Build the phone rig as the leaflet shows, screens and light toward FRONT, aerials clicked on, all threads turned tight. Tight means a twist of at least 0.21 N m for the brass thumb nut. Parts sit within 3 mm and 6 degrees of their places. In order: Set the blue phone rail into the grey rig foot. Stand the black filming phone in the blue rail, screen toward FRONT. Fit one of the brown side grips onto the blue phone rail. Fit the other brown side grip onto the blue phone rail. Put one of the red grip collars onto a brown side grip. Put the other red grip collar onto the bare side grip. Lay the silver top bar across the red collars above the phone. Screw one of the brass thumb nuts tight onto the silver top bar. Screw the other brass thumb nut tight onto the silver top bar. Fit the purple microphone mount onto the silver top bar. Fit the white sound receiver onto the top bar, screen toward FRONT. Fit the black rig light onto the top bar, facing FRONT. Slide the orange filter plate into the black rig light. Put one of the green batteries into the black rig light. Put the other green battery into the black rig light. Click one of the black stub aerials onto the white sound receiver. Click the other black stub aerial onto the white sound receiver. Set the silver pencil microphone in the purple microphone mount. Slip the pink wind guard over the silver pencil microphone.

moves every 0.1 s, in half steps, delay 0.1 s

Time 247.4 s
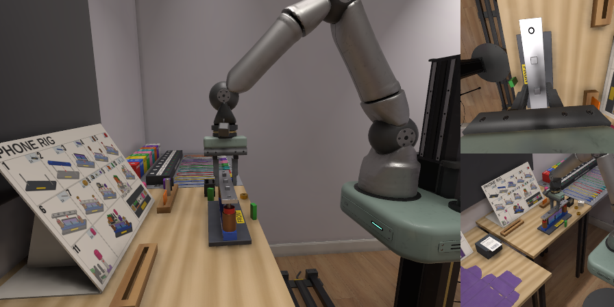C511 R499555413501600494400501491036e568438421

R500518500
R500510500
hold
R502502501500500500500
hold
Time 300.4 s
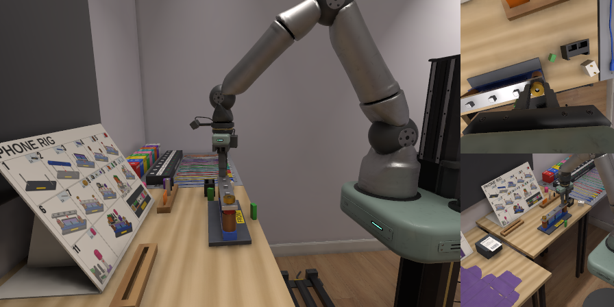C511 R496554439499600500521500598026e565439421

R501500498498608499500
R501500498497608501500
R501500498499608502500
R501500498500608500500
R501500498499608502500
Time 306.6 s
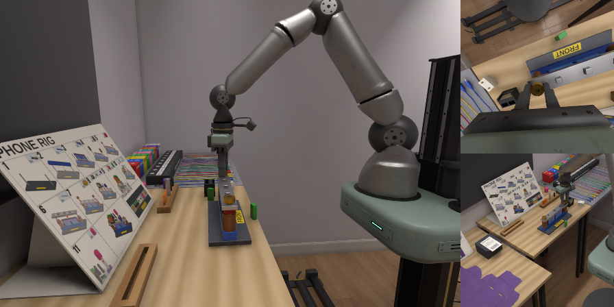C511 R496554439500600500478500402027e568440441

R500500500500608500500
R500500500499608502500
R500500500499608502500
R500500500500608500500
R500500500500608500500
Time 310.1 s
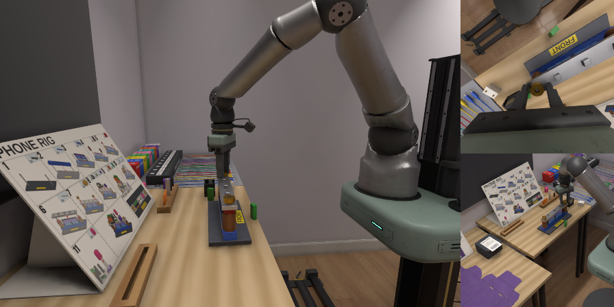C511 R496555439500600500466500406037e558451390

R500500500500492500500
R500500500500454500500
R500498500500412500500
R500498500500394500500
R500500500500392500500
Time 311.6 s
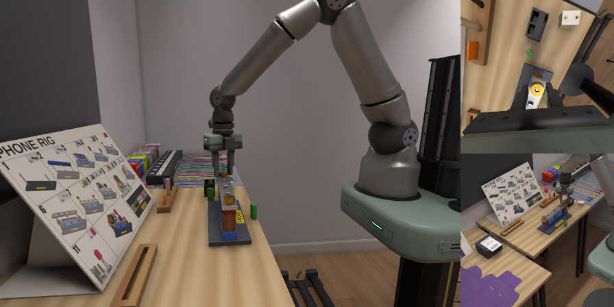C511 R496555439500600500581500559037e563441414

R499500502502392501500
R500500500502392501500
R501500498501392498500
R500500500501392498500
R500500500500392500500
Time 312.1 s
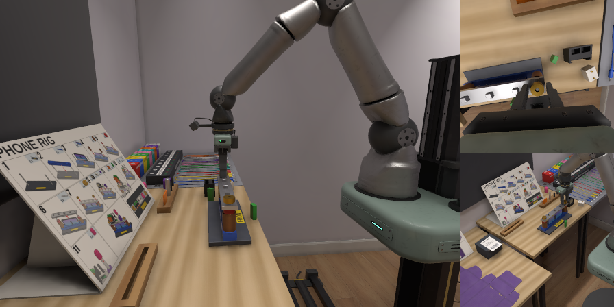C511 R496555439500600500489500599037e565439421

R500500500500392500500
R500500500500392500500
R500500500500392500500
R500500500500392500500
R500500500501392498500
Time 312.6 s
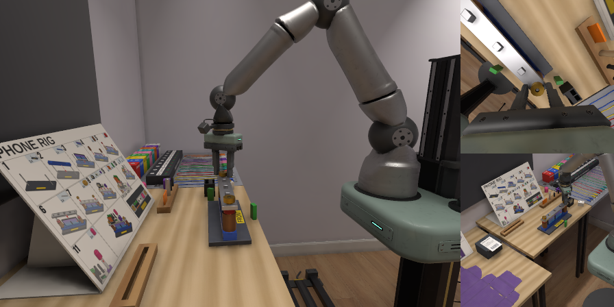C511 R496555439499600500409500541037e566439429

R500500500503392499500
R500500500500392500500
R500500500500392500500
R500500500500392500500
R500500500500392500500
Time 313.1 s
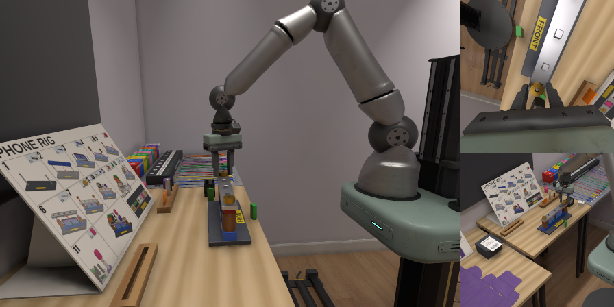C511 R496555439500600500419500441037e567439436

R500500500500396500500e502502520
R500500500500418500500
R500500500500444500500
R500500500500472500500
R500500500
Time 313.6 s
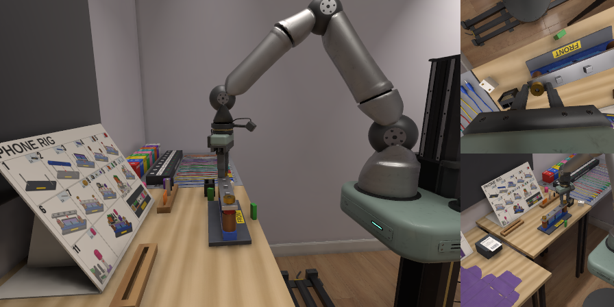C511 R496555439500600500482500402037e567440441

hold
R500500500500502500463
R500500500
R500500500500500500500
hold
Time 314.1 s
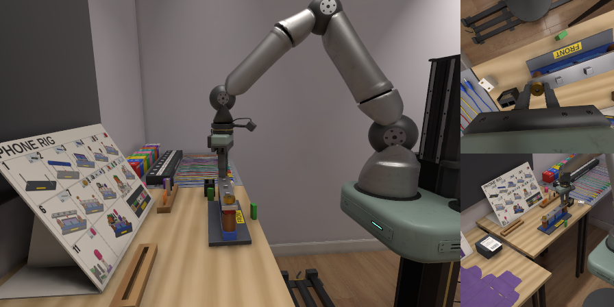C511 R496555439500600501483500401027e567440441

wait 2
R500500500500546500500
R500500500499592502500
R500500500499606502500
R500500500500608500500
R500500500497610501500
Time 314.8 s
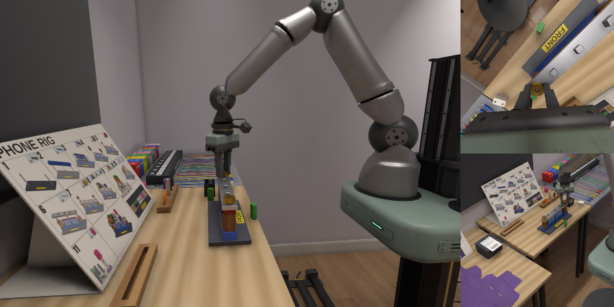C511 R496555439499600501433500425027e567439438

R500500500499610502500
R500500500500608500500
R500500500500608500500
R500502500500608500500
R500502500499608502500
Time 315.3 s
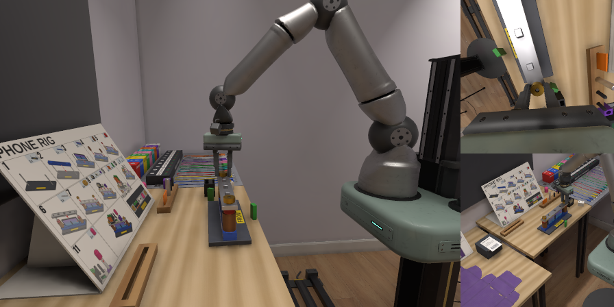C511 R496555439500600500402500521027e566439431

R500502500499608502500
R502502501500608500500
R502502501500608500500
R502502501500608500500e494504468
R502502501500608500500
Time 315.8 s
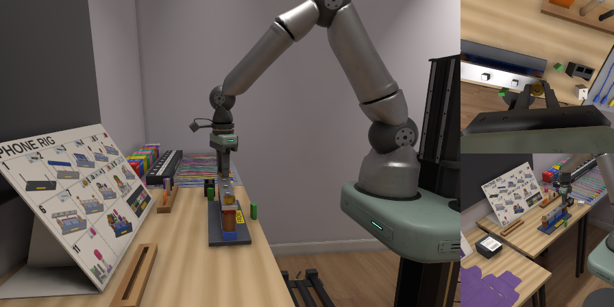C511 R496555439499600500469500595027e565439424

R500502500500608500500
R500502500500608500500
R500502500499608502500
R500502500499608502500
R501502498499610502500
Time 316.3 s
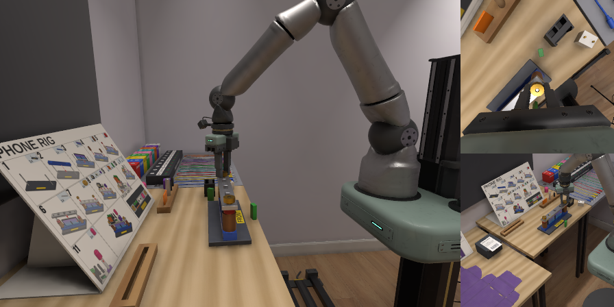C511 R496555439500600501566500575027e564440416

R501502498499608502500
R501502498499608502500
R500502500499608502500
R500502500499608502500
R500502500499608502500e490514459
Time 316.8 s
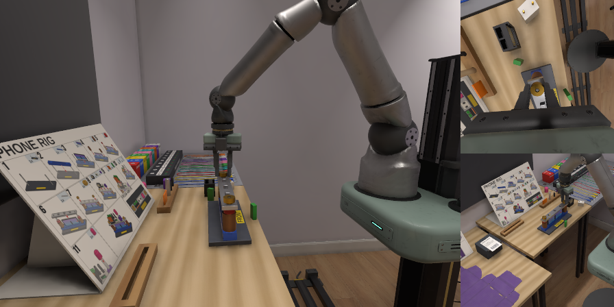C511 R496555439500600501598500480027e562442408

R500502500499608502500
R500502500500608500500
R500502500500606500500
R500502500500594500500
R500502500500580500500
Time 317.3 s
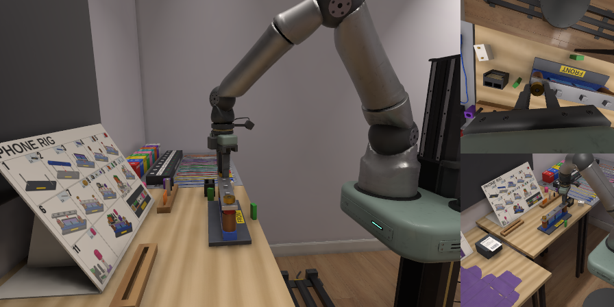C511 R496555439500600500533500405027e560447397

R500502500500564500500
R500502500500548500500
R500502500500526500500
hold
hold
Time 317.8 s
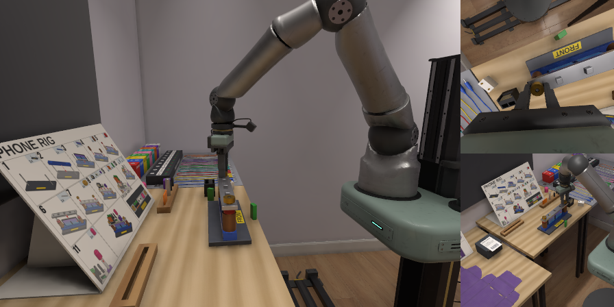C511 R496555439499600500481500402027e558450391

R500502500500502500510
hold
hold
hold
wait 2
R500480500500498500500
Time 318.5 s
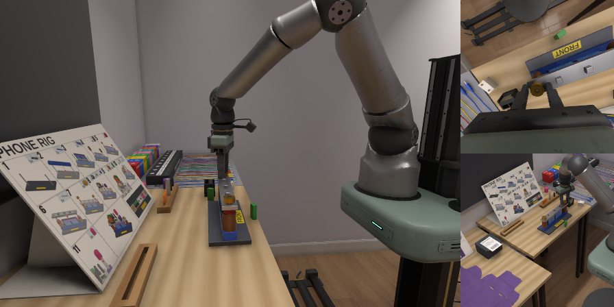C511 R496555439499600500479500402036e558450391

R499460502500492500500
R489458510499470497500
R476466520500444493500
R455478538500432493500
R438490554501432494503
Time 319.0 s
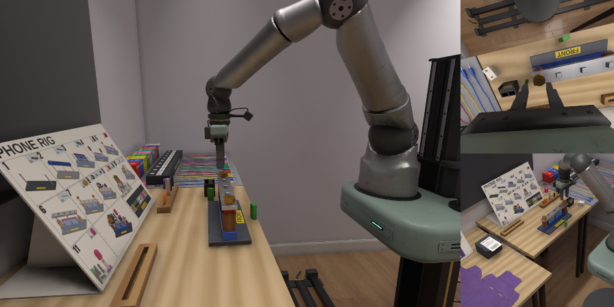C511 R493547441502600500503500400036e559448395

R425504564501434494500
R421514566501438494503
R422520569502442497500
R420524568504446498500
R419528570504446498500
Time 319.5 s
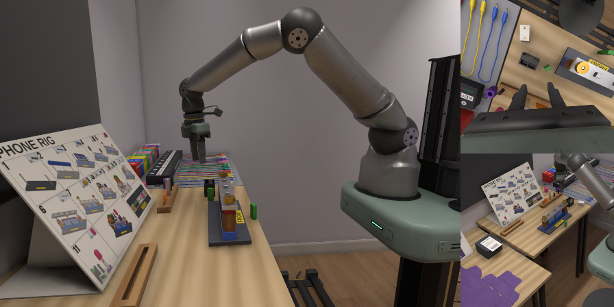C511 R473548458507600504561500421042e541460410

R418534567504446498500
R421538566504444498500
R422542565506440499500
R427546561504436500500
R437546553506434501500
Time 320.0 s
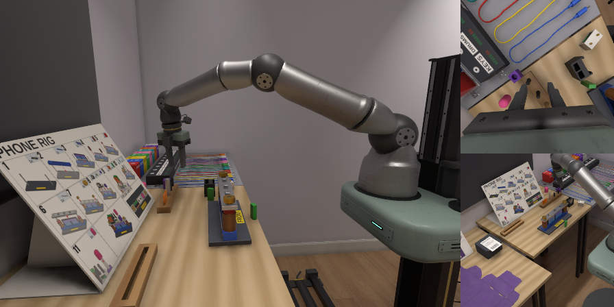C511 R451558477506599512593499464042e526482429

R453542537506440501500
R471534520504450500500
R487520506503468502500
R496508502503486502500
hold
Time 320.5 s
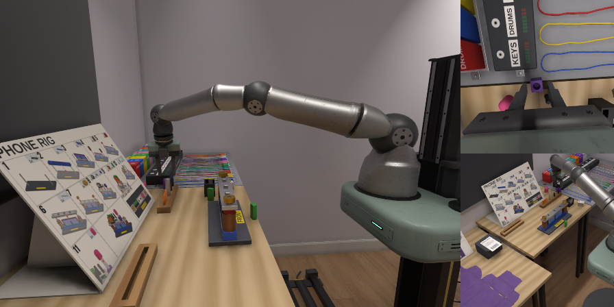C511 R440568486498599517599500513042e523496439

hold
hold
hold
R498520499
R498540499498500499500
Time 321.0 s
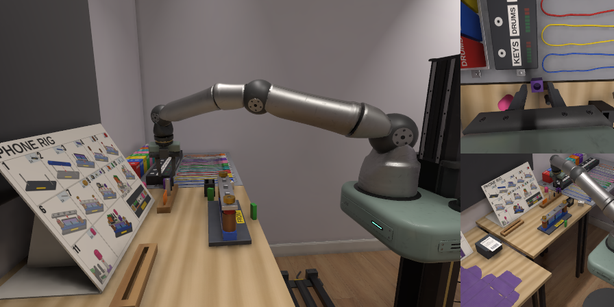C511 R440568486497598518599500514042e523495438

R498546499
R500538500
R501522498
hold
hold
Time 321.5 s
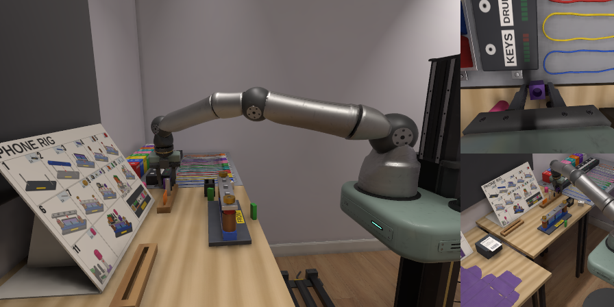C511 R440577485498599517599499514042e522500439

R500500500500500500460
R500500500500500500460
R500500500500500500463
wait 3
R499480502
R499460502
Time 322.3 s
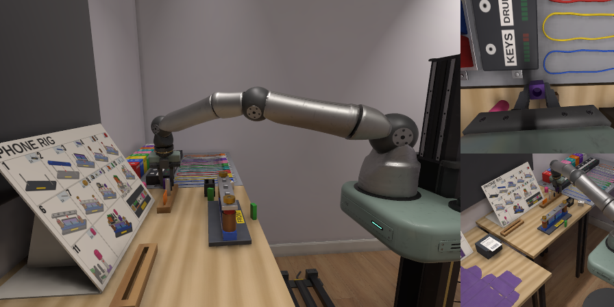C511 R440577485498599517599500514028e522500439

R502442501
R504438498
R516442482500502500500e512448470
R531452465e518428448
R548458450500502500500e529412434
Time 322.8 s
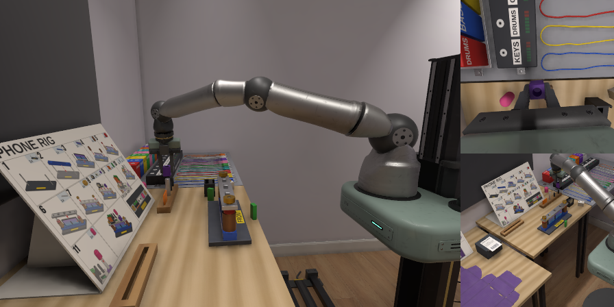C511 R441563484498599517599500514028e524491436

R562462438
R569466430
R570470428
R570474428501502498500
R570476428
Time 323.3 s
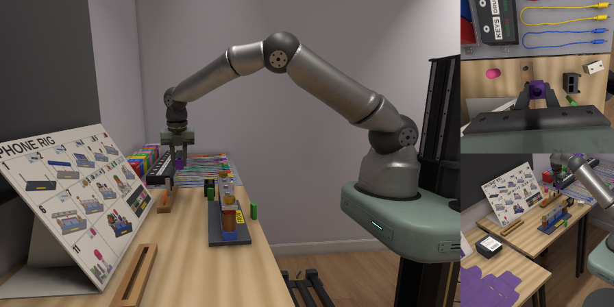C511 R458553467497599517599501513028e536466418

R571478427
R571480427498502499500
R571484427
R569486427
R569488427501502498500
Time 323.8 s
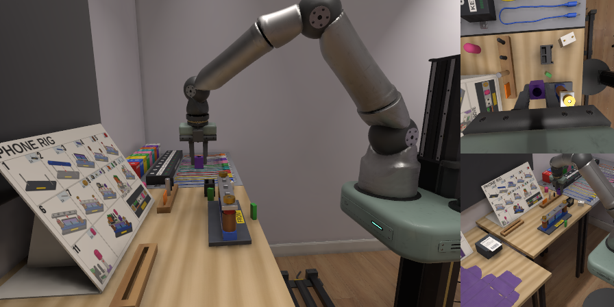C511 R478547447497599517599501512028e554449404

R570492428
R561498436
R548506450498502499500
R527510472
R511508490
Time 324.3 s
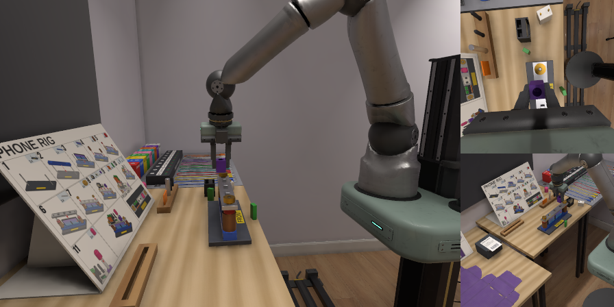C511 R496546429498599517599500510028e571440398

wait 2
R500500500
hold
R500502500
R500508500503502499500
R500516500
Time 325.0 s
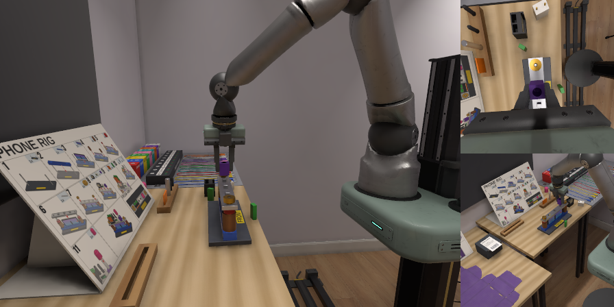C511 R497547428498599517600500510028e571440398

R500516500
R499514502
R500516500
R500516500
R500510500
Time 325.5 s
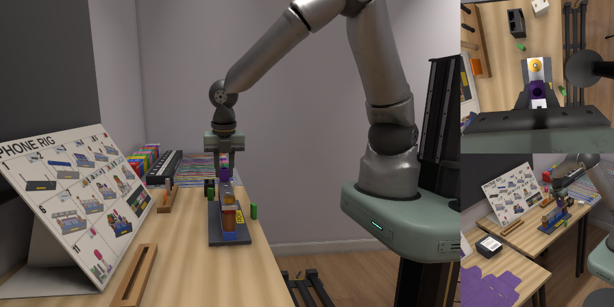C511 R497552428499598518600499509028e569441396

hold
hold
R500502500500500500510
R500502500500500500508
hold
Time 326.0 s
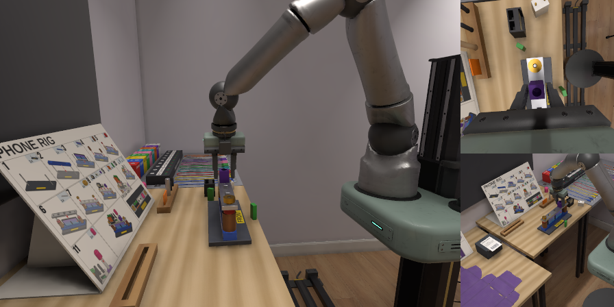C511 R497553428499598518600500509037e568442396

hold
R500488500
R500470500
R499456502500492500500
R500452504497476501500
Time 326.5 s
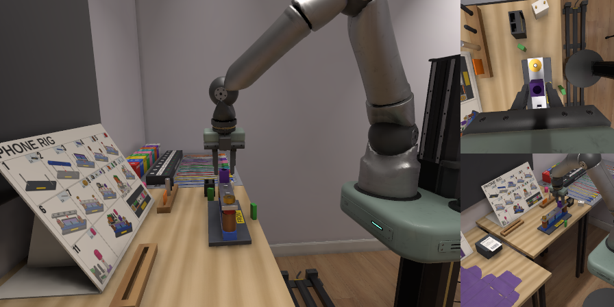C511 R497548428498598518600500510036e570441397

R499460516496458500500
R501474533495442497500
R499494551495434497503
R501510567495432497500
R503524579495432497505
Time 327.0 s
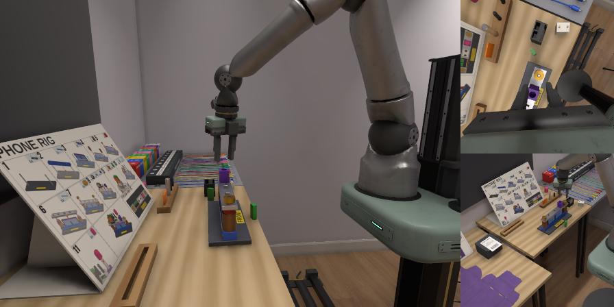C511 R497542437493599511583500556039e575435408

R503534586496432495500
R504542592496434495500
R504546592496434495500
R504550588499434494500
R504554585499432494500
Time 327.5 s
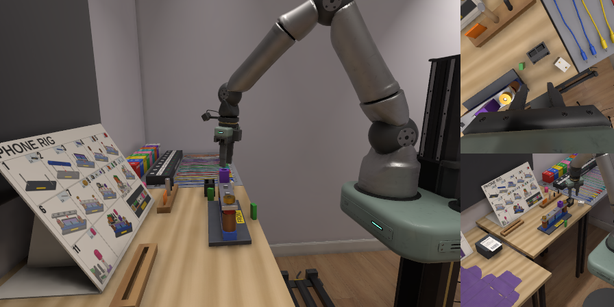C511 R498553461493600502533500594041e566439424

R505554579500432493500
R505552567501432494500
R504544547501436494500
R503534530500446496500e480522528
R500522514501460498500
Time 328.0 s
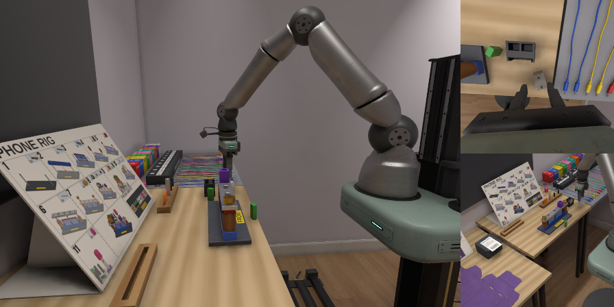C511 R499566479499600500471500596041e556447440

R500510504503478499500
hold
R501500498500498500500
hold
R500500500
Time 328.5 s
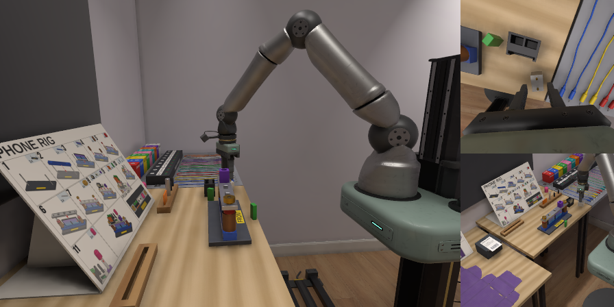C511 R499568480500600500457500590041e554449442

hold
R500506500
R500518500
R500530500
R500538500
R500538500
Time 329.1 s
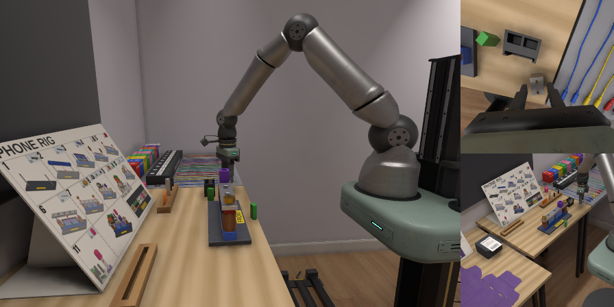C511 R499573480500600500457500590041e552451443

R500530500
R500518500
hold
hold
R500498500500500500460
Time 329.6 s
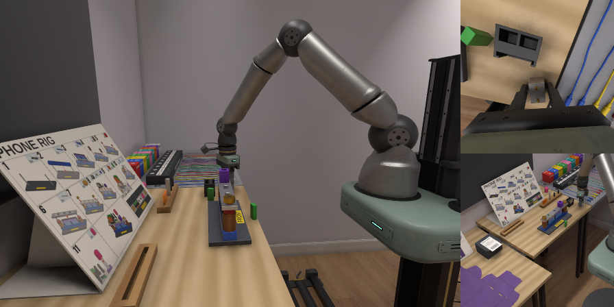C511 R499579480500600500457500590041e549454445

R500500500
hold
hold
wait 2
R499484497500510500500
R499464494500522500500
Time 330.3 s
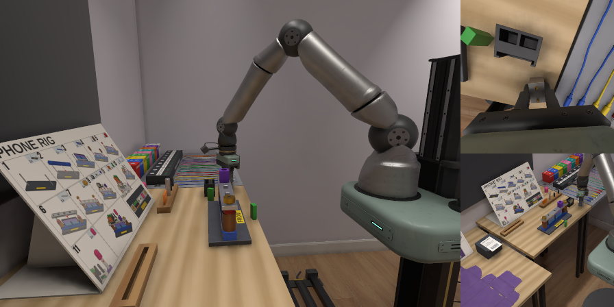C511 R499579480500600500458500591027e549454445

R499442478500540500500
R499426460500556500500
R499422441500562500500
R499426429498560499500
R499434419499556497500
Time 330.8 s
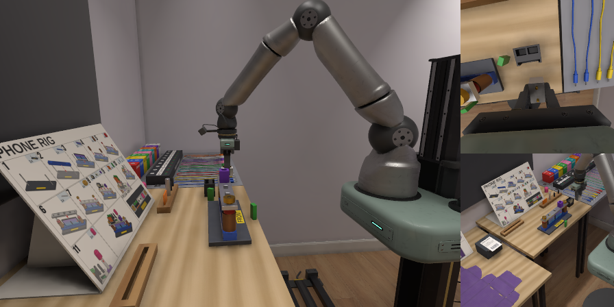C511 R498560469500600500503500600027e557445433

R499440415501554498500
R499446410500552500500
R500450408500552500500
R498456405500554500500
R497462402498556499500
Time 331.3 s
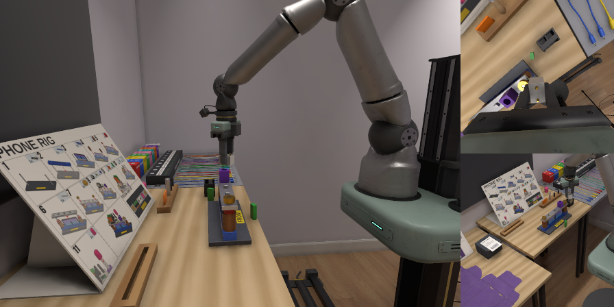C511 R499545445500600501552499585027e568437418

R498472400498560499500
R497484402500564500500
R499504410500566500500
R500522425500568500500e498508454
R498536450500560500500e489514458
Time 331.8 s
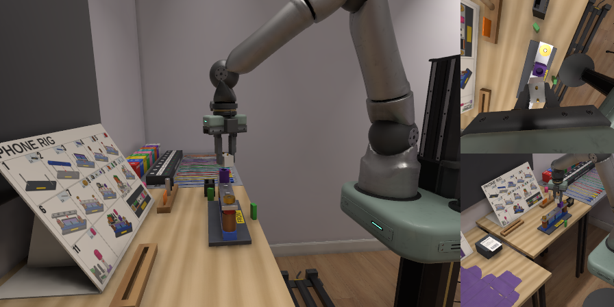C511 R498541418500600500591499541027e575435407

R499542471500548500500
R499532490499530502500
R499516497499514502500
R502504501500506500500
hold
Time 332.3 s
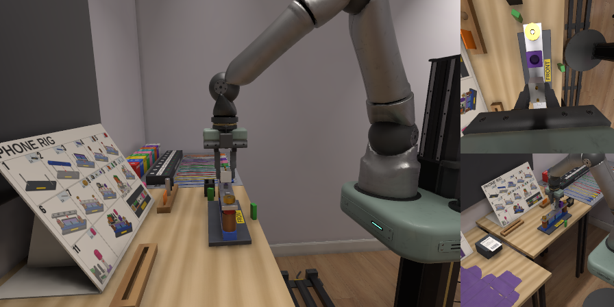C511 R498549413500600500600500509027e572439400

R500500500
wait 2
R500508500
R500516500499498502500
R500516500
R500514500
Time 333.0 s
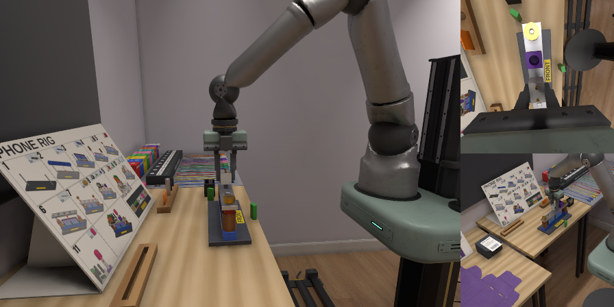C511 R498551413500600500600500509027e571439400

R500514500
R500516500
R500510500
hold
hold
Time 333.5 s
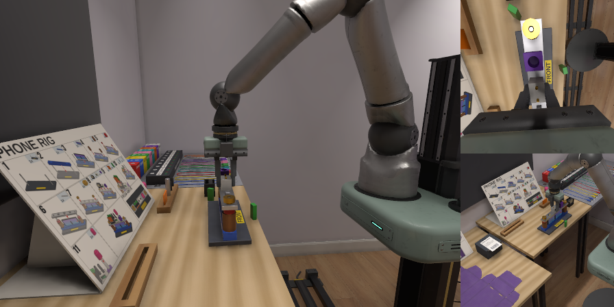C511 R498554413500600500600500510027e569440399

R500500500500500500510
R500500500500500500509
hold
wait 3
R500490500
R500472500
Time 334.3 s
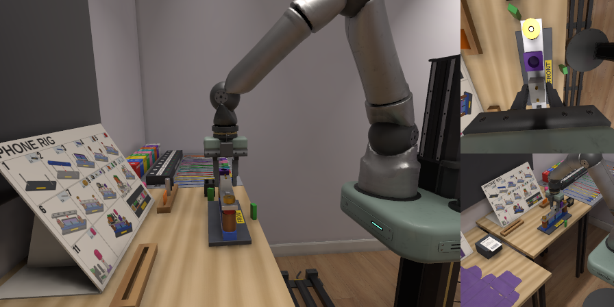C511 R498554413500600500600500510036e569440399

R499456502
R497448508
R493452526500500500503
R484468556
R475488579
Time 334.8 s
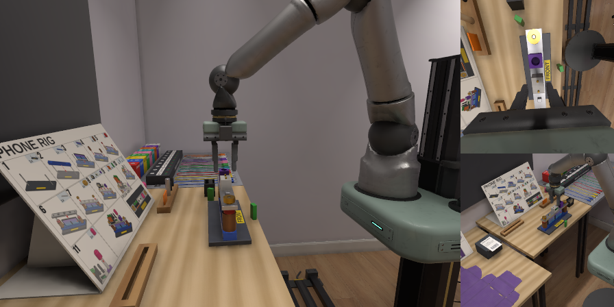C511 R498543415499600500600501510039e574437402

R472506591
R472520594500500500505
R471528595
R471534593
R472540591
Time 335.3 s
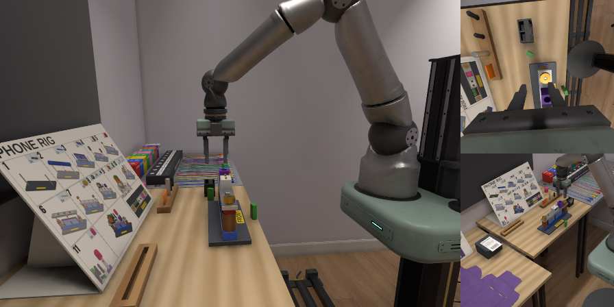C511 R490545440500600499600500510044e563442409

R474548587
R476554584
R479558572
R484558552
R491546530
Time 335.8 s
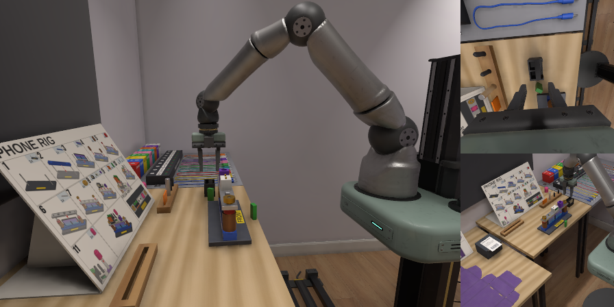C511 R483559463500600499600500510044e547453420

R495526511
R500510504
hold
R500500500
hold
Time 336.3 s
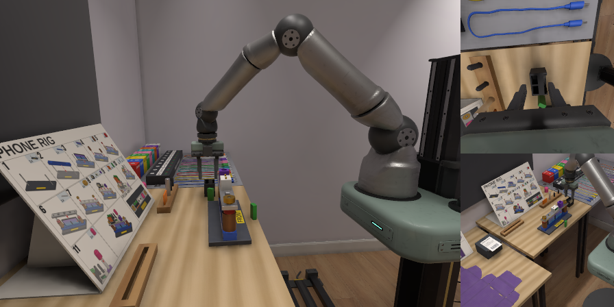C511 R481566468500600500600500510044e543457423

hold
R500520500501500498500
R500538500
R500542500
R501536498
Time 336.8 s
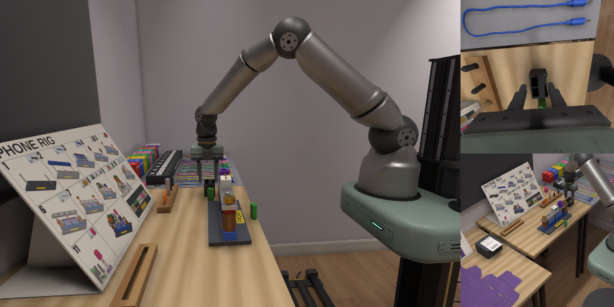C511 R481570467500600500600500510044e541459423

R498522499
R500508500
hold
R500500500500500500460
R500500500500500500460
